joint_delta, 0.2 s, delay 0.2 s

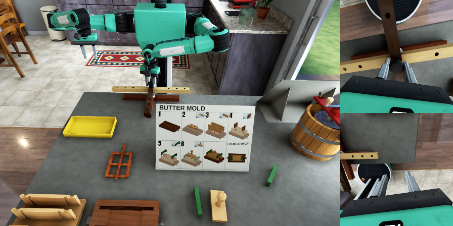R joints 106 80 -84 127 -75 105 41, 404 -385 284, 0 0 -100, 15 -99 0, 46. L joints 98 12 -104 113 92 -76 -101, 426 -49 116, 1 -1 -100, 36 93 0, 34. Torso joints 586. Base. Camera 1465 60 787, -76 1 -65, -1 100 2

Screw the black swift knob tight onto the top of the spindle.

R501500500500501501500500 L501499498499502502544466 B500500500
